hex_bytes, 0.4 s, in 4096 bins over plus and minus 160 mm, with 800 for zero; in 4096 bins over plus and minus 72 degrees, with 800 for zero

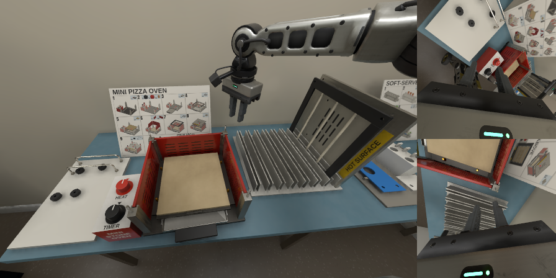R 94 255 403, 1 100 3, -61 -2 80, 28. L -450 210 139, 35 86 36, 65 -50 57, 43. Base. Head -8 42. Camera 1345, 0 67 74, 100 0 0

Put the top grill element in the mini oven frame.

46A5406747EC7F1650BF48008008008008008009CE800800800800800
